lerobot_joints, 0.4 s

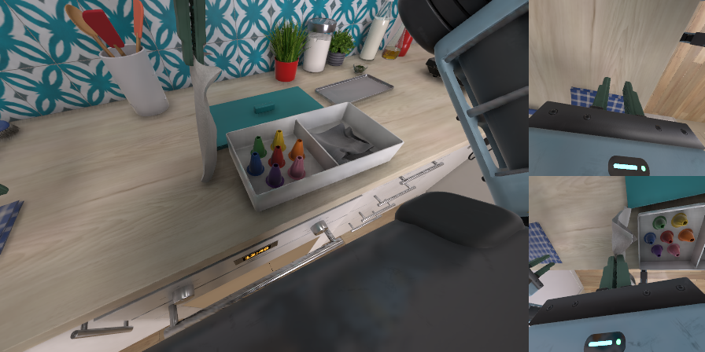R joints 147 20 -79 77 -63 102 -118, 513 -57 1146, -1 23 -97, 6 -97 -23, 3. L joints 143 51 -87 108 109 -105 -31, 462 255 1038, 0 1 -100, -100 1 0, 24. Torso joints 342. Base. Head -24 52. Camera 204 -31 1236, 57 -25 -78, -41 -91 0
{"right_j1.pos": 146.7, "right_j2.pos": 20.1, "right_j3.pos": -78.9, "right_j4.pos": 76.7, "right_j5.pos": -63.3, "right_j6.pos": 102.2, "right_j7.pos": -118.3, "right_grip.pos": 3, "left_j1.pos": 142.8, "left_j2.pos": 51.4, "left_j3.pos": -86.5, "left_j4.pos": 108.3, "left_j5.pos": 109.2, "left_j6.pos": -105.1, "left_j7.pos": -30.8, "left_grip.pos": 22, "t1.pos": 342.0, "forward.pos": 0.0, "left.pos": 0.0, "turn_left.pos": 0.0, "pan.pos": -24.1, "tilt.pos": 51.7}

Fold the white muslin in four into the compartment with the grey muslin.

{"right_j1.pos": 151.5, "right_j2.pos": 25.9, "right_j3.pos": -75.0, "right_j4.pos": 72.1, "right_j5.pos": -58.3, "right_j6.pos": 108.6, "right_j7.pos": -121.4, "right_grip.pos": 0, "left_j1.pos": 142.7, "left_j2.pos": 51.4, "left_j3.pos": -86.5, "left_j4.pos": 108.3, "left_j5.pos": 109.2, "left_j6.pos": -105.0, "left_j7.pos": -30.7, "left_grip.pos": 22, "t1.pos": 342.4, "forward.pos": 0.0, "left.pos": -0.2, "turn_left.pos": 0.0, "pan.pos": -24.0, "tilt.pos": 51.6}
